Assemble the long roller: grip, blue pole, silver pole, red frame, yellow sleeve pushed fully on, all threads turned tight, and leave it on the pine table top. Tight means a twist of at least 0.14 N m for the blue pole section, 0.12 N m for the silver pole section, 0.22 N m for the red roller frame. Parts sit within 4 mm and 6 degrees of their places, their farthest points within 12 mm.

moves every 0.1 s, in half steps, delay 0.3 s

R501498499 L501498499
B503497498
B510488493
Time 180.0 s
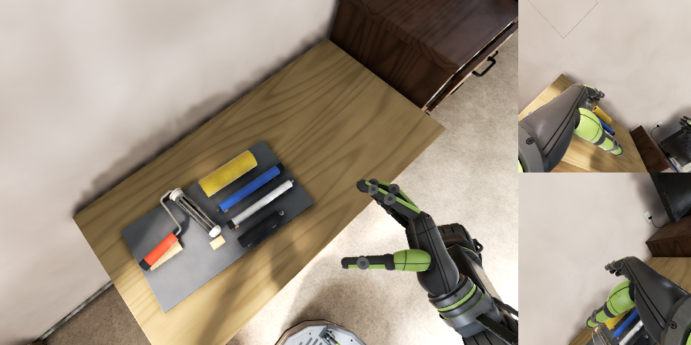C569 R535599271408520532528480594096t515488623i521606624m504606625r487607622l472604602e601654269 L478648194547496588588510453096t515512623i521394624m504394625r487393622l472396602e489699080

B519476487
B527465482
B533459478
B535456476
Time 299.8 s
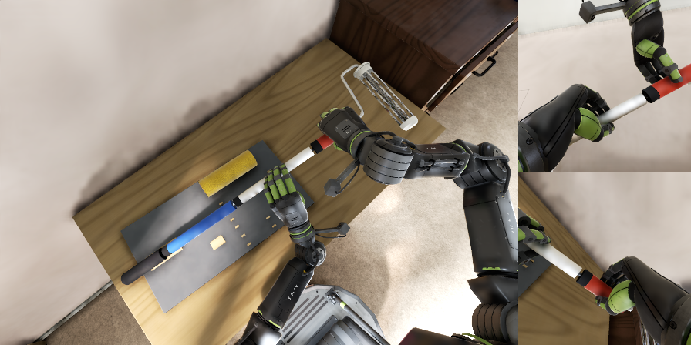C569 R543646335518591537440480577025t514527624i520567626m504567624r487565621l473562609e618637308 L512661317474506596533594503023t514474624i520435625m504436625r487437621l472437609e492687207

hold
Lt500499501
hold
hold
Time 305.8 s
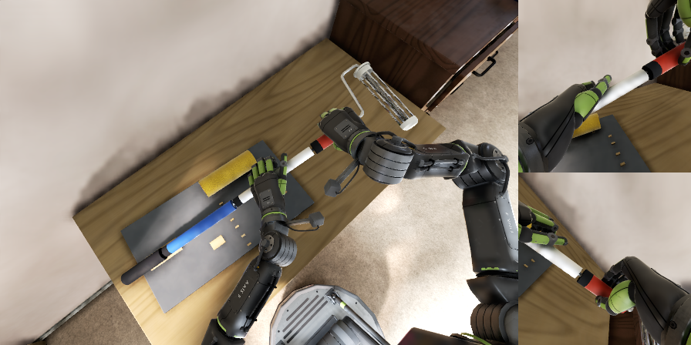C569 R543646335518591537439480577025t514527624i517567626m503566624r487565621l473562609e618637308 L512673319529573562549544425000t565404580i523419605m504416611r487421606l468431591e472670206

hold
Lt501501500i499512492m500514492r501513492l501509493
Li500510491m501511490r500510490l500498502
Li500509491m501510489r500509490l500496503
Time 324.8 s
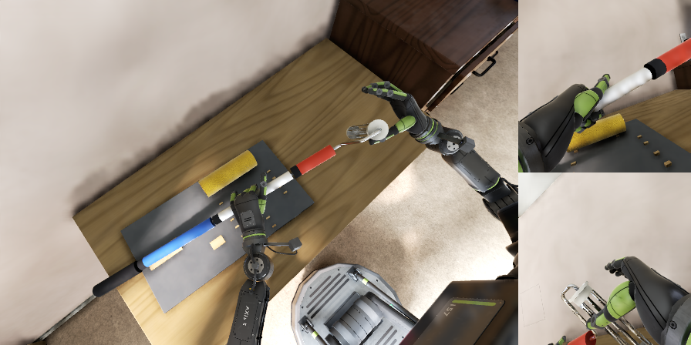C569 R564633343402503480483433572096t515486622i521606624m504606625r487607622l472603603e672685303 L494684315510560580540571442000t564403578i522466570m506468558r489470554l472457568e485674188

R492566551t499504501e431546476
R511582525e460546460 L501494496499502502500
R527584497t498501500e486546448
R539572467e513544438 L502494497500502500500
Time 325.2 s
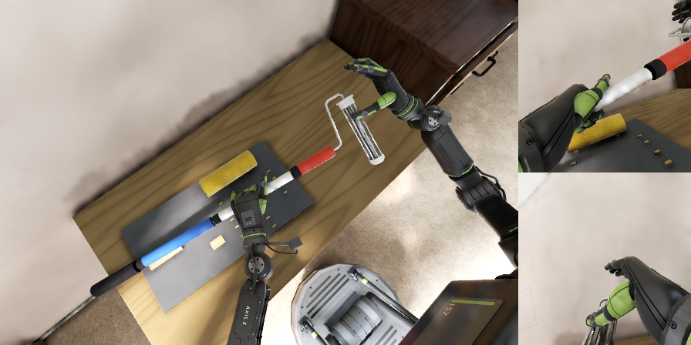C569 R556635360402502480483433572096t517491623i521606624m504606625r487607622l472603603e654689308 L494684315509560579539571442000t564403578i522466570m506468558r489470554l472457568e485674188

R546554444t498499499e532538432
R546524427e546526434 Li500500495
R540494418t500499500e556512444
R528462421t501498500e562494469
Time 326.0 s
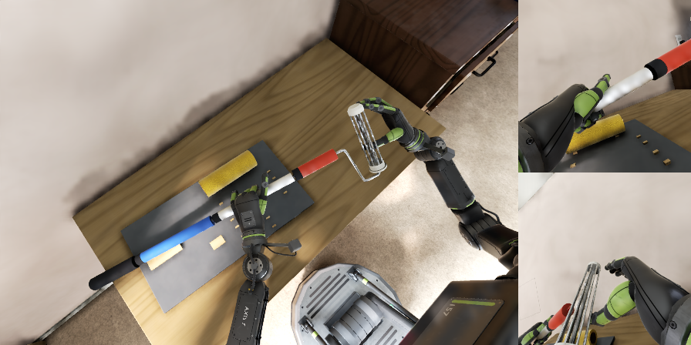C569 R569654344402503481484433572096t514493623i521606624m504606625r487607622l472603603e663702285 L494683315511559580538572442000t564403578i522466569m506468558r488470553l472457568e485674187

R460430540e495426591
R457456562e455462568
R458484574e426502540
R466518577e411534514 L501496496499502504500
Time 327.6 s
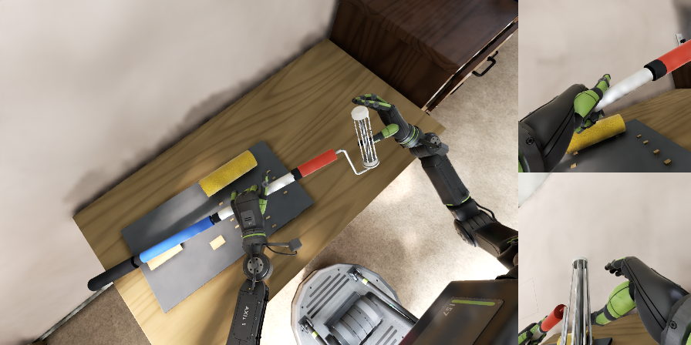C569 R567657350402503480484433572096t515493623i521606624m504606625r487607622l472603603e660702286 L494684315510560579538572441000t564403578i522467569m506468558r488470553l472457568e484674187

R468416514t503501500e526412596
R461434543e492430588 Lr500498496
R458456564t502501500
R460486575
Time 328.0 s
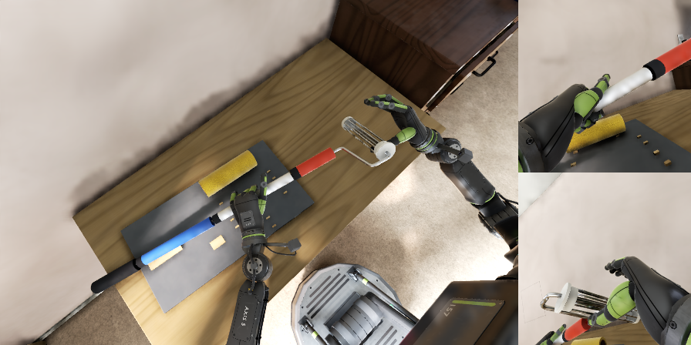C569 R568640339402503480483433572096t514491623i521606624m504606625r487607622l472603603e673691294 L494684315510560580539571442000t564403577i522467569m506468558r488470553l472458567e485674187

R466518577
R480548565
R495568548t499501500e437548474
R513582522t498500500e465546460
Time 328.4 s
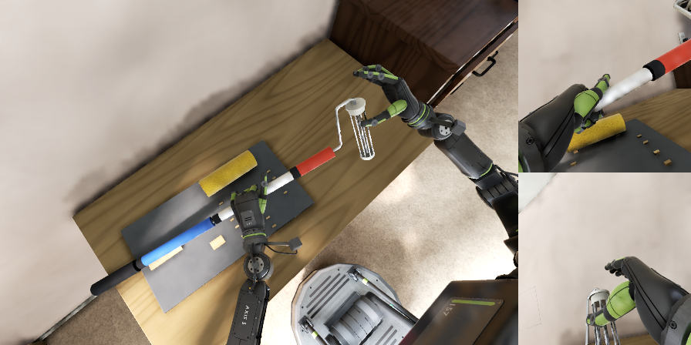C569 R559631352402502480483433572096t517491623i521606624m504606625r487607622l472603603e665683309 L494684315509560579539571441000t564403578i522467569m506468558r489470553l472458567e484674188

R529584494e490546446
R540570465t498500500e514542436
R545550441e534536433
R544522426e550524435 L500496497
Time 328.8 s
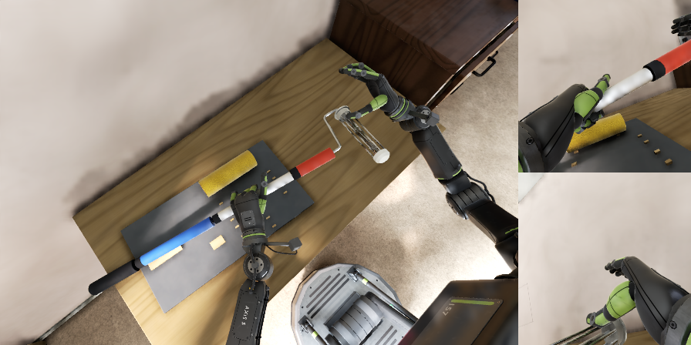C569 R557645364402502480483433572096t517492623i521606624m504606625r487607622l472603603e651694304 L494684315509560579538571441000t564403578i522467569m506468558r489470553l472458567e484674187

R539494420e557510445
R527466426t500499500e557494470
R517450440e554482495
R507452460t502499500e541476512
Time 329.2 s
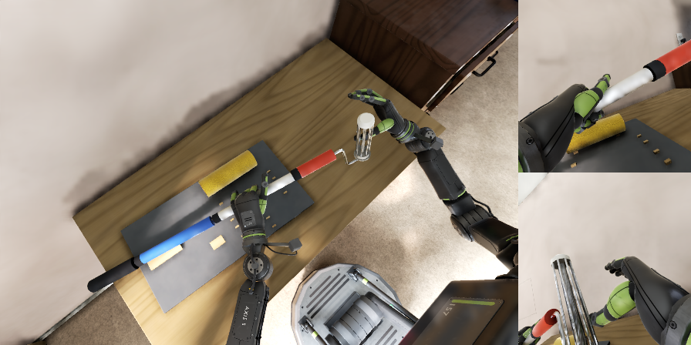C569 R566657353402503480484433572096t515493623i521606624m504606625r487607622l472603603e658702289 L494684315510560579538571441000t564403578i522467569m506468558r489470553l472458567e484674187

R499462477e527478517
R498478489t503500500e511486513
Re502496504 L501496498498498503500
Rt503500500
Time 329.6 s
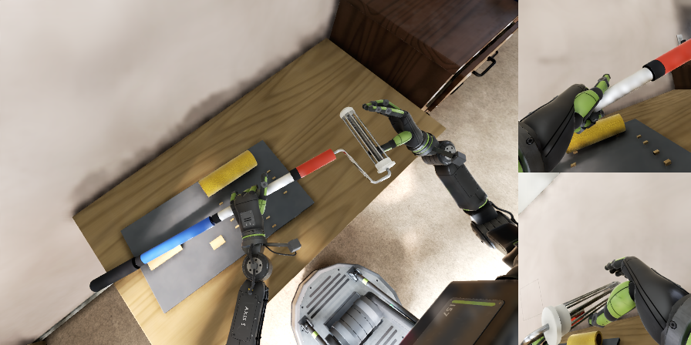C569 R570649340402503480484433572096t513492623i521606624m504606625r487607622l472603603e669699286 L494684315511560580539571441000t564403578i522467569m506468558r489470553l472458567e484674187

L502496497
hold
L500496497496500505500
R500498500 L500496497
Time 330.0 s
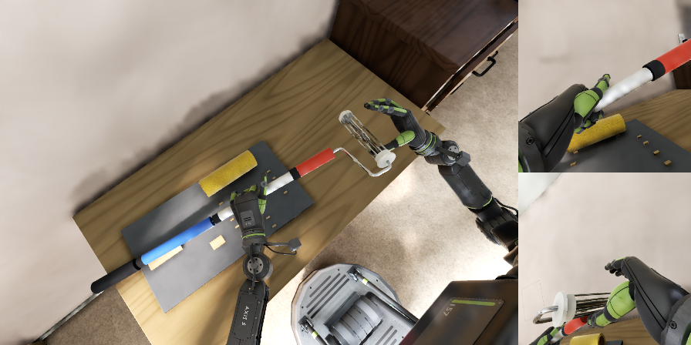C569 R570646339402503480483433572096t515491623i521606624m504606625r487607622l472603603e671697288 L494684315510560580539571442000t564403577i522467569m506468558r489470553l472458567e485674187

R502498501
Rt501501501 L502498497
hold
L502496497499500504500
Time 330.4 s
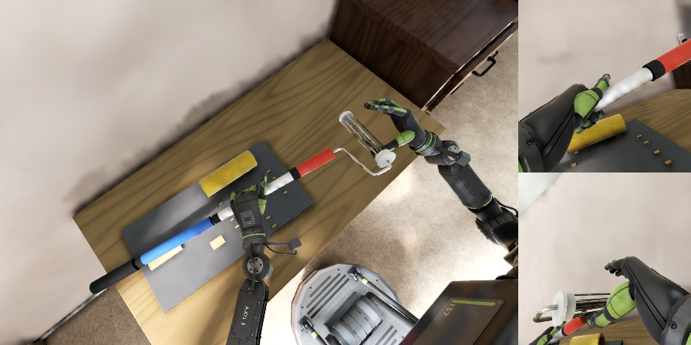C569 R570646339402503480483433572096t516491622i521606624m504606625r487607622l472603603e671697288 L494684315510560579539571441000t564403577i522467569m506468558r489470553l472458567e484674188

hold
hold
R492468497 L501496498
R485444497
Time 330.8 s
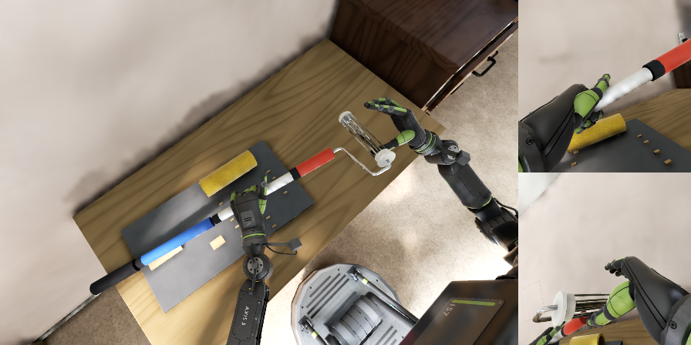C569 R570646339402503480483433572096t516490623i521606624m504606625r487607622l472603603e671697288 L494684315509560579539571442000t564403577i522467569m506468558r489470553l472458567e485674187

R489458495
R498484496t500501500
Rt500501500
hold
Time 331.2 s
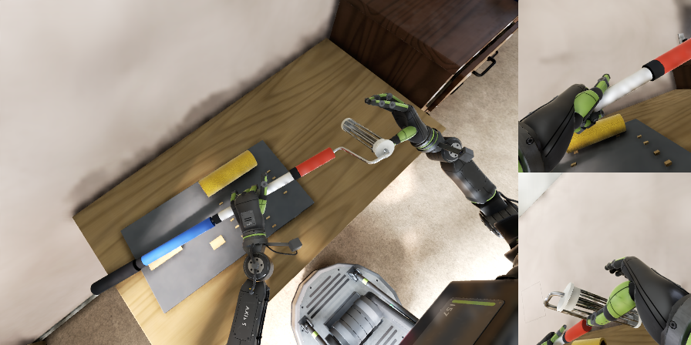C569 R568640339402503480483433572096t516491623i521606624m504606625r487607622l472603603e673692294 L494684315509560580539571442000t564403577i522467569m506468558r489470553l472458567e485674187

hold
Rt500501500
R495490504
R481468516
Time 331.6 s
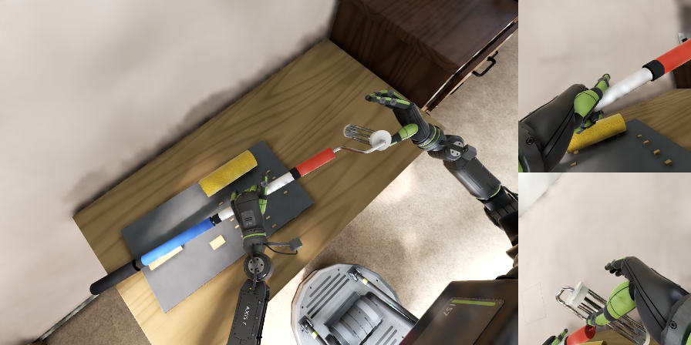C569 R568639339402503480483433572096t516491623i521606624m504606625r487607622l472603603e675690295 L494684315509560580539571442000t564403577i522467569m506468558r489470553l472458567e485674188

R477456521t500502500
R486472512t500501500
hold
L501494496499502502500
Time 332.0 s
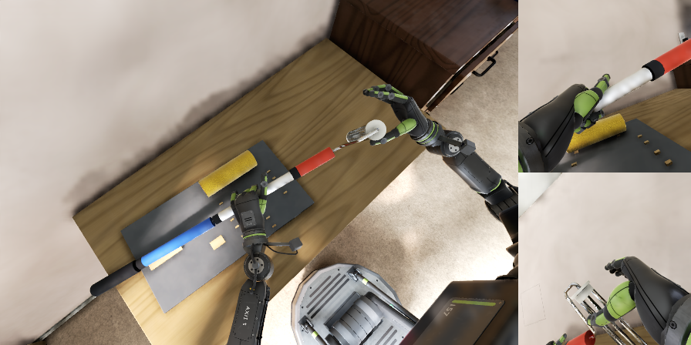C569 R565634341402502480483433572096t516491623i521606624m504606625r487607622l472603603e674687300 L494684315509560579539571442000t564403577i522467569m506468558r489470553l472458567e485674188

hold
hold
Rt499501500
hold
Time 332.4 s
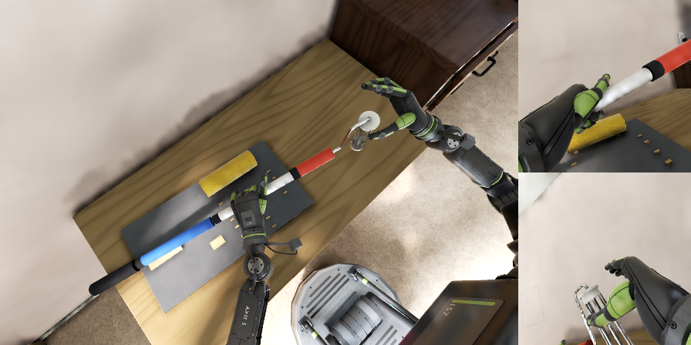C569 R564633343402502480483433572096t516491623i521606624m504606625r487607622l472603603e674682304 L494684315509560579538571441000t564403577i522467569m506468558r489470553l472458567e485674187

R489490515
R474480538 L502496497
R477482535e470486530
R491490513t499501500e489490515
Rt499499501e500496503
Rt499500500
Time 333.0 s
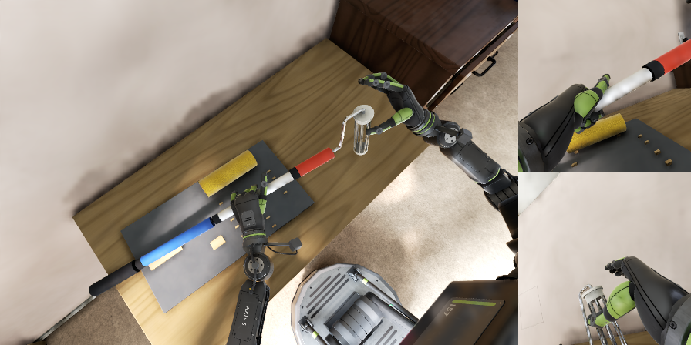C569 R561631347402502480483433572096t516491622i521606624m504606625r487607622l472603603e670682307 L494684315509560579539571441000t564403577i522467569m506468558r489470553l472458567e484674188

R502498497t499501500
Rt499503500
R498500503
R488504526t499501500
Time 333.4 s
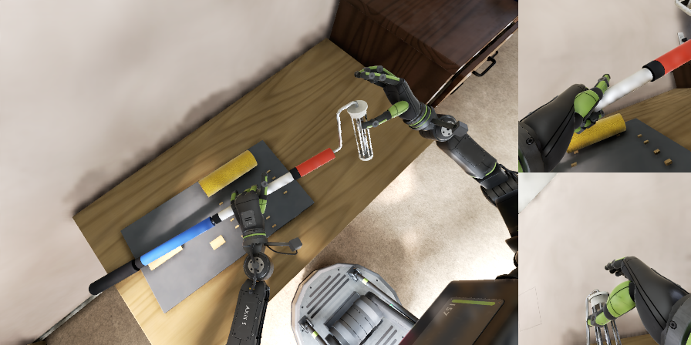C569 R560630349402502480484433572096t516490623i521606624m504606625r487607622l472603603e669680309 L494684315509560579538571441000t564403578i522467569m506468558r489470553l472458567e485674187

R481506546 L500496497500502500500
R485504534 L500496497
hold
Rt500497500
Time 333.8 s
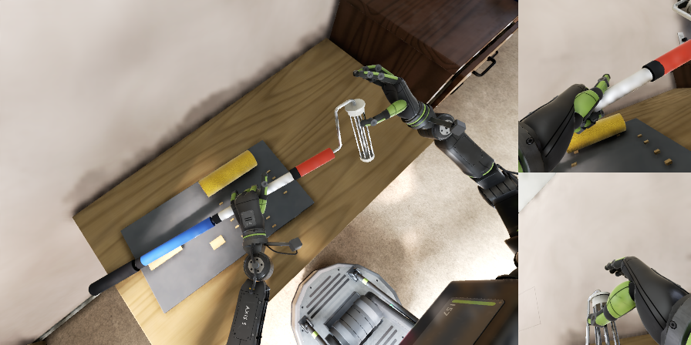C569 R559631351402502480484433572096t515492623i521606624m504606625r487607622l472603603e666682309 L494684315509560579538571441000t564403578i522467569m506468558r489470553l472458567e485674188

hold
hold
Rt500501500
R498500499
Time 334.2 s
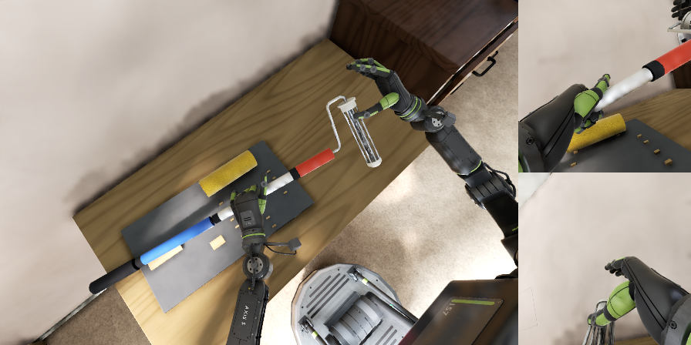C569 R557632356402502480483433572096t515492623i521606624m504606625r487607622l472603603e661684310 L494684315510560579538571441000t564403578i522467569m506468558r489470553l472458567e485674187

hold
Rt500502500
R501496496
Rt500502501
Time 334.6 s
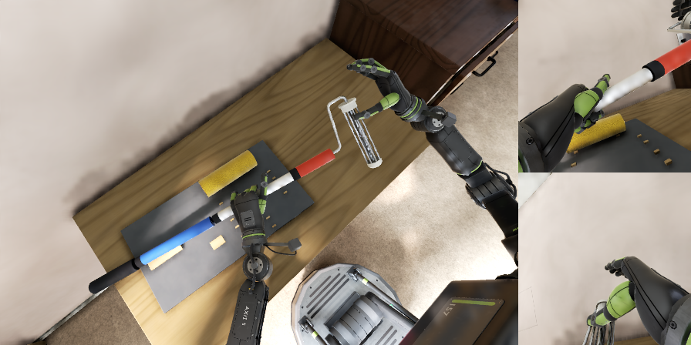C569 R557632356402502480484433572096t516491623i521606624m504606625r487607622l472603603e661684310 L494684315510560579538571441000t564403578i522467569m506468558r489470553l472458567e485674187

Rt499500500
Rt499497500
R500500500t499495500
R497516518t499495499
R491532536
R493526527
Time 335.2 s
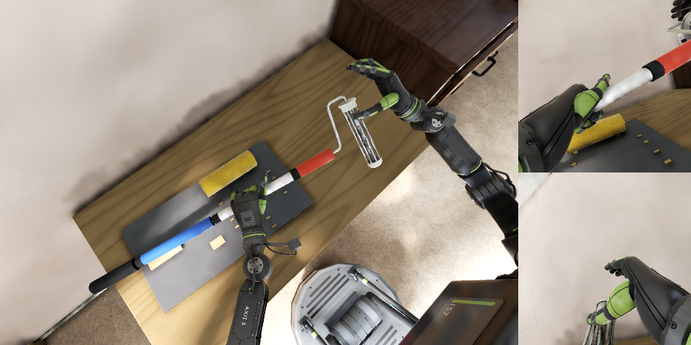C569 R557632356402502480484433572096t516492623i521606624m504606625r487607622l472603603e661684310 L494684315510560580538571441000t564403578i522467569m506468558r489470553l472458567e485674187

R498508509
hold
Rt499500500
hold
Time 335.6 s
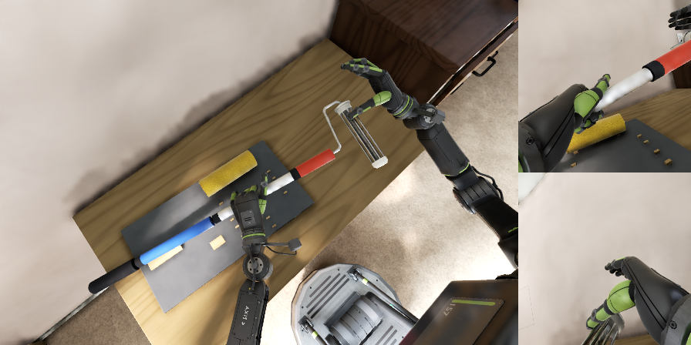C569 R555637362402502480483433572096t515487622i521606624m504606625r487607622l472603603e654689308 L494684315510560579538571441000t564403578i522467569m506468558r489470553l472458567e485674187

Rt499501500
hold
hold
R503516502 L502494497500500500500
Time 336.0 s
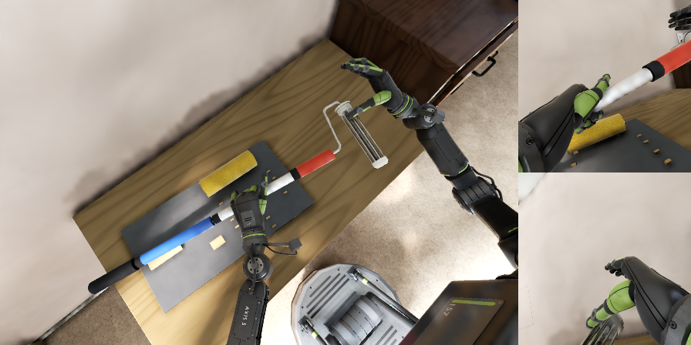C569 R556637362402502480484433572096t516487623i521606624m504606625r487607622l472603603e654689308 L494684315510560579538572441000t564403578i522467569m506468558r489470553l472458567e485674187

R506544512e480526480
R505544514t498498499
R502520507t497496498
R503502500t496493497
Rt495494497 Lr500498496
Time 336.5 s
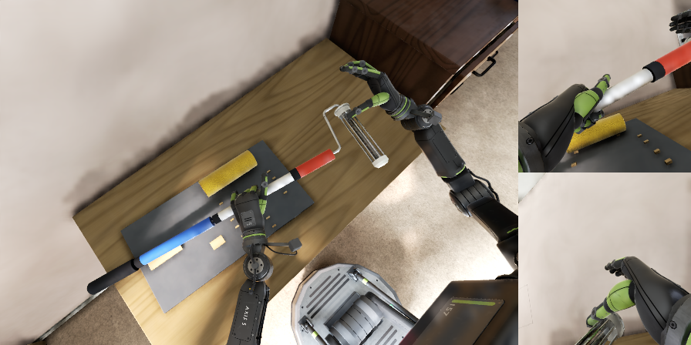C569 R556642363402502480484433572096t517490623i521606624m504606625r487607622l472603603e652691306 L494684315509560579538572441000t564403578i521467569m506469558r489470552l472458567e485674187

hold
Rt494497498
hold
hold
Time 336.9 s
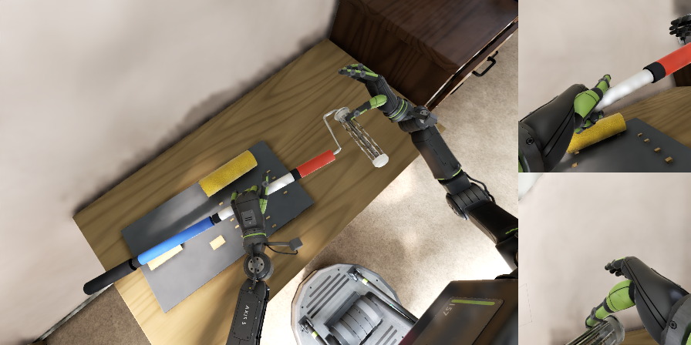C569 R556644364402502480484433573096t518488622i521606624m504606625r487607622l472603603e651693305 L494684315508561579537572441000t564404579i521467569m506469558r489470552l472458567e484673188

L500494497502500494500
Rt494498498
Li500500495
hold
L499492494
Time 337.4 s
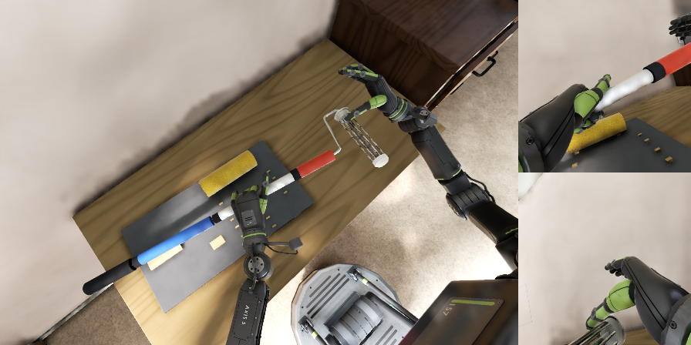C569 R556644364402502480484433573096t516487622i521606624m504606625r487607622l472603603e651693305 L494684315508561579537571441000t565404579i521467569m506469558r489470552l472458567e484673188

Rt495497499
Ll500500497
hold
Rt496497498
hold
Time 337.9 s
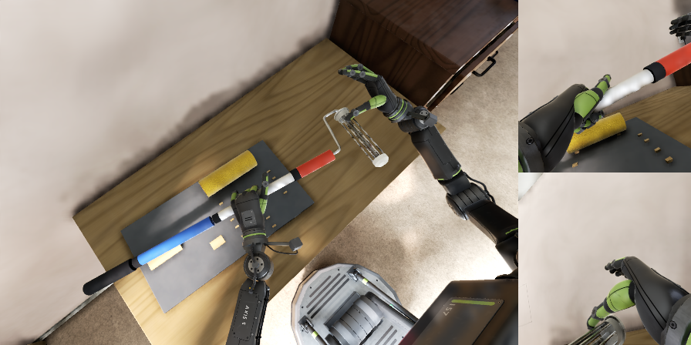C569 R556644364402502480484433573096t515487622i521606624m504606625r487607622l472603603e651693305 L494684315508561579537571440000t565404579i521468569m506469558r489470552l472458567e484673188

hold
hold
hold
hold
Rt497497498
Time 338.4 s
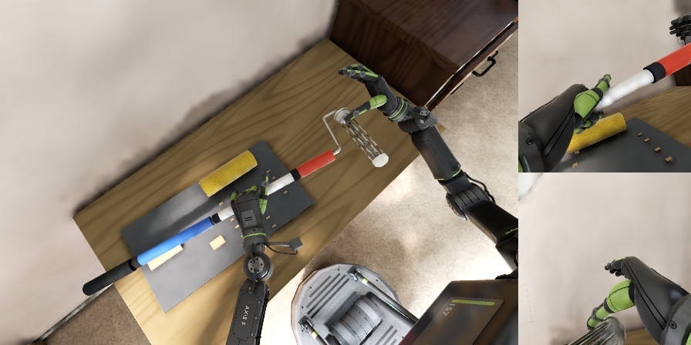C569 R556644364402502480484433573096t515487622i521606624m504606625r487607622l472603603e651693305 L494684315508561579537571441000t565404579i521468569m506469557r489470552l472459567e484673188

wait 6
Rt495498499
hold
hold
hold
R500482493
R502464487
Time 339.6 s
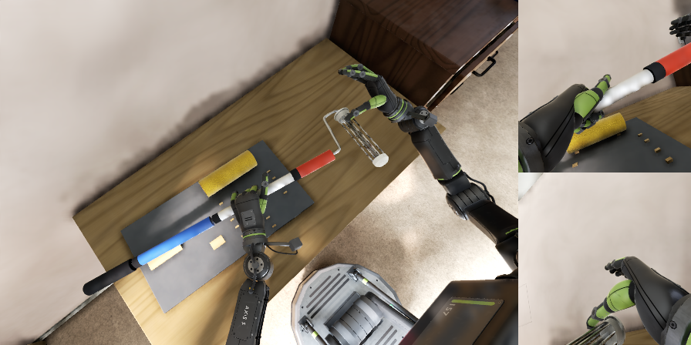C569 R556644364402502480484433573096t515488622i521606624m504606625r487607622l472603603e651693305 L494684315508561579537571441000t565404579i521468569m506469557r489470552l472459567e484673188

R516452492t497497498
R532452496503498500500t501509500i500492501m500494500r500494500l500495503
R551474495505492496500t503517503i500484501m500488500r500488500l500490505
R559502487509486492500t504516504i500485501m500488500l500490505
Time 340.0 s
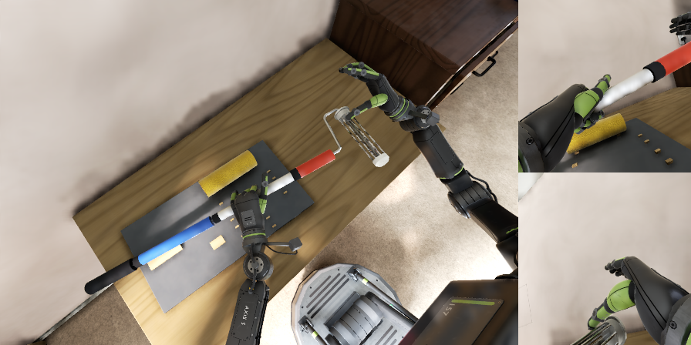C569 R556641363402502480484433573096t512487621i521606624m504606625r487607622l472603603e653691307 L494684315509561579538571441000t565404578i521468569m506469557r489470552l472459567e484673187

R551526468514482488500i500488500m500488500r500490499l500490504
R537542450517478487500i500489500m500488500r500489500l500489502e525508479
R529544444517476487500t500502498i500495500m500488500r500489500l500492501
R525540446517478487500t500508499i500496500m500495500r500495500
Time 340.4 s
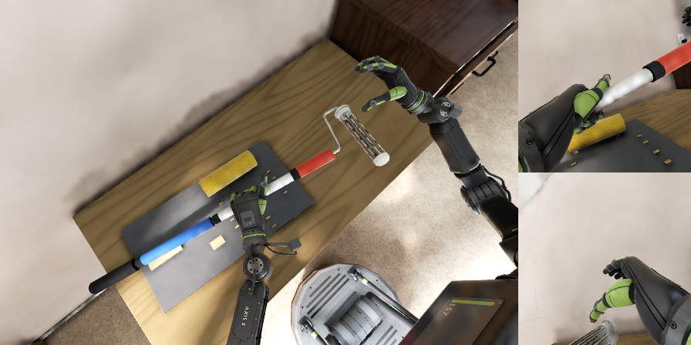C569 R566636362403507475477431569078t514501625i521591625m504596625r487596622l472595607e660687308 L494684315510560580539571442000t564403578i521468569m506469557r489470552l472459567e485674187

R520534455514482491500t500502500i500499500m499500500r500495500l500499500
R515526466515484493500t500509500i500493500m500497500l500499500
R509512482534484508500t500504500i500499500m500497500
R503502492554482525500t500504500
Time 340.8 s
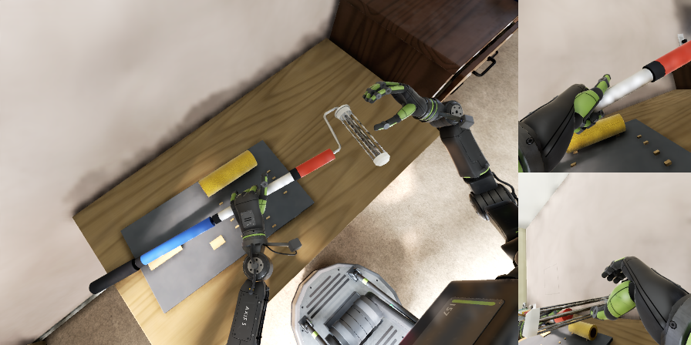C569 R573647351410520461460427555060t515507624i521582625m504582625r487584622l472584609e665689303 L494684315510560580539571442000t564403578i521468569m506469557r489470552l472459567e485674187

R498498496562480531500e424506529
R495496496558482530500
R489500492536490519500 L502496497498500503500
R477504483514496505500
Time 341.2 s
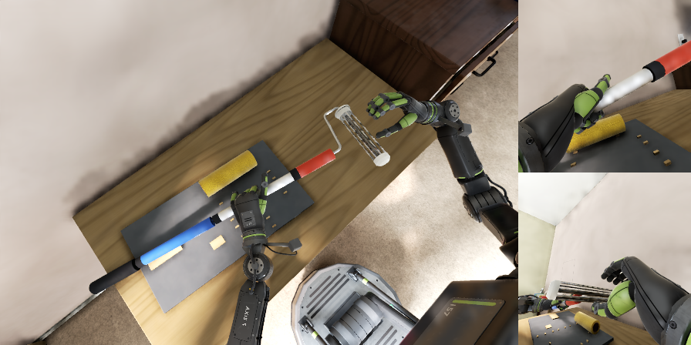C569 R576651346414525457460413529052t515513624i521579625m504580625r487581622l473583609e659692303 L494684315510560580539571442000t564403578i521468569m506469557r489470552l472459567e485674187

R473506480 L501494496
R471506482500500500500t500504500i500495500m500495500r500495500l500496500
R475506484
R481504489t500504500i500495500m500495500r500495500l500496500
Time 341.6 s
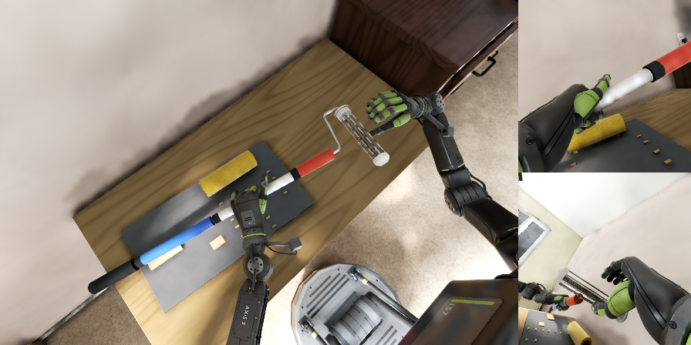C569 R574651345414525456472404501052t515513625i521580625m504580625r487581622l473583609e649692307 L494684315509560579538571441000t564403578i521468569m506469557r489470552l472459567e485674187

R492500494t500504500i500495500m500495500r500495500l500496500
Rt500504500i500495500m500495500r500494500l500496500
Rt500504500i500495500m500495500r500494500l500496500
Rt500499500i500495500m500495500r500494500l500496500
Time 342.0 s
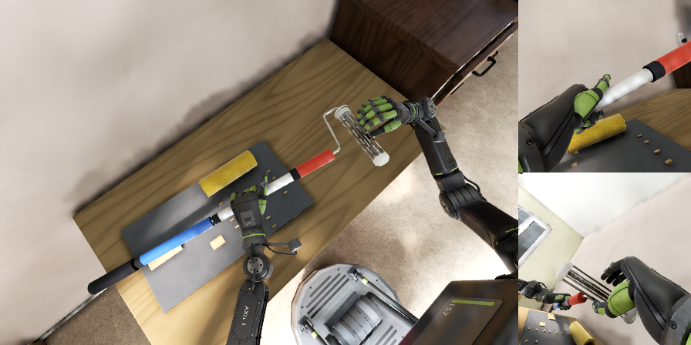C569 R567653342414526456471404500044t515516625i521575625m504575625r487576622l473579609e646694305 L494684315509560579538571441000t564403578i521468569m506469557r489470552l472459567e484674187

Ri500495500m500495500r500494500l500496500
Ri500494500m500495500r500494500l500495500
Ri500499500m500495500r500494500l500495500
R500498497497502498500m500495500r500494500l500495500
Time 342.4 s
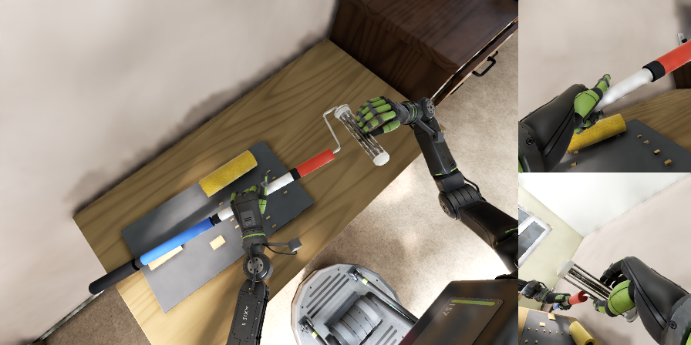C569 R567653342414526456471404500035t515519625i521569626m504569625r487569622l473574609e646694305 L494684315510560580539571442000t564403578i521468569m506469557r489470552l472459567e484674187

R500498497477508488500t501518497i500492498m500498499r500497499l500493500
R501498496455514477500t502534491i499484495m500495497r501495498e553504479
R502498497444516471500t505545484i499479492m500491496r501492497
R502498497445516474500i499481493m500490496r501491497
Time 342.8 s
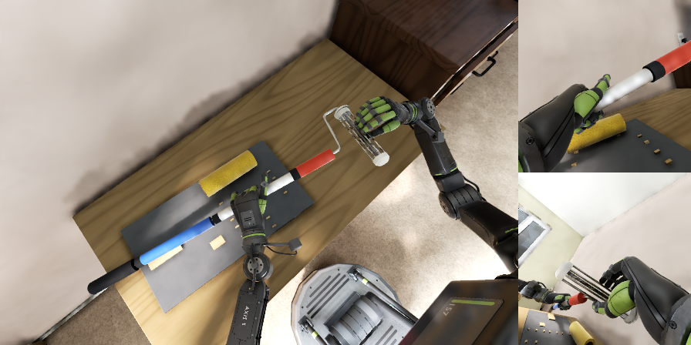C569 R567653342414526456471404501035t515515625i521566626m504565626r487563622l473568609e646694305 L494684315509560579538571441000t564403578i521468569m506469557r489470552l472459567e484674187

R500500497465510484500t509544484i499480492m501488495l500498500
R500498497
Rt512543484r501489496
R500498497t512544484i500481493l500497499
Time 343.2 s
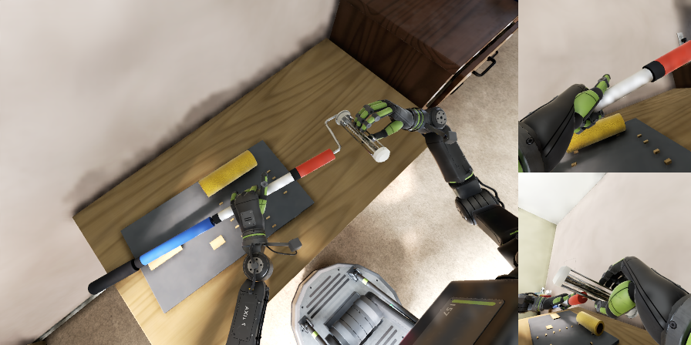C569 R567653342414526457456419539030t511518624i521563625m504565625r487566623l473562609e659693301 L494684315510560579538571441000t564403578i521468568m506469557r489470551l472459567e484674187

hold
hold
Rt512544483r500491497l499498500 Ll500499497
Lm499497500
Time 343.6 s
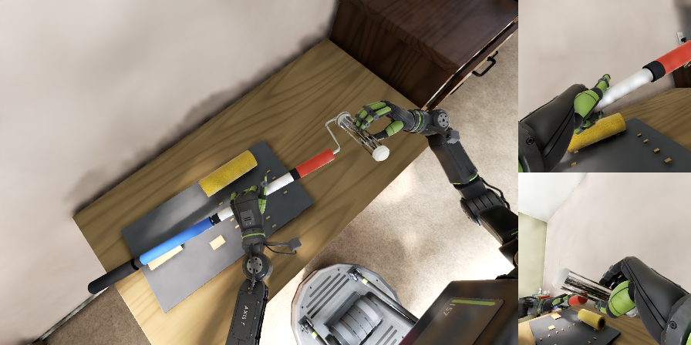C569 R567653342414526456455422543030t511518624i520562625m505565625r488566622l473561609e660693301 L494684315510561579538571441000t564403578i521468568m506469557r489470551l472459566e484673187

Li500500497r500499498l500499498
Lm499498501
Rt513544483i499480492l498499500
Li500499498
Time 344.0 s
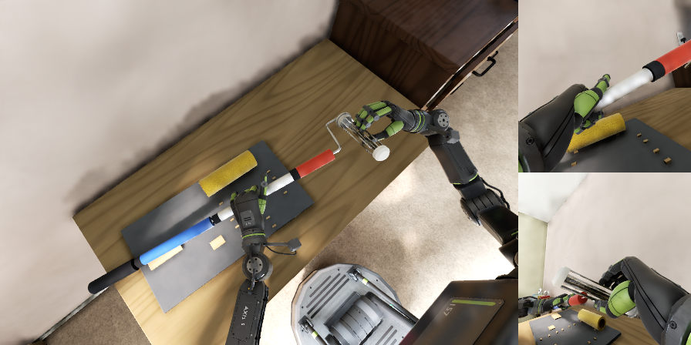C569 R567653342414526456455422543030t512518624i521562625m505565625r487566622l473560609e660693301 L494684315510561579538571440000t564403578i521468568m506469556r489470551l472460566e484673187

R500498497492502497500
R500498497471508486500
R502498497449514475500e582448510
R502498497436518468500
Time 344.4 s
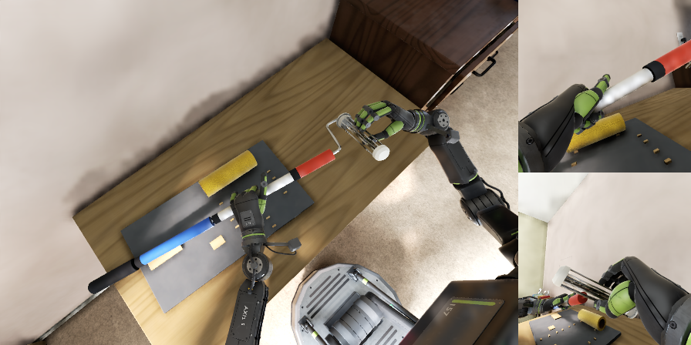C569 R567653342414525456455422543030t513518624i521563625m505565625r487566622l472560609e660693301 L494684315510561579538571440000t564403578i522468568m505470557r489471551l472460567e484673187

R502498497432520465500
R500498497433520466500
R498498496440518471500t514544483l499500500
R500498497451514476500
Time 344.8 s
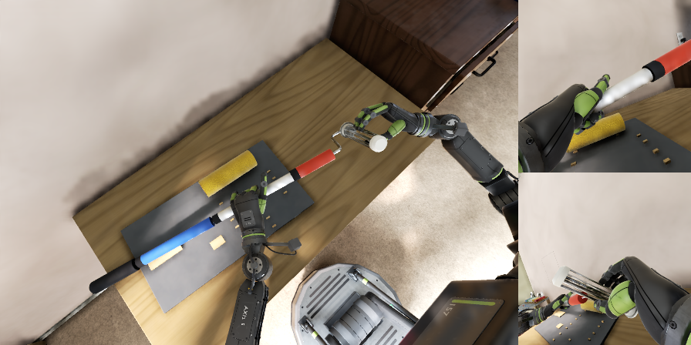C569 R567653342414526456449453572030t513518624i521563625m505565625r487566622l472560609e675683303 L494684315511561579539570440000t563402578i522468568m505470557r489471550l472459567e484673187

R504498498472508487500
hold
Rm499488495l501499500
hold
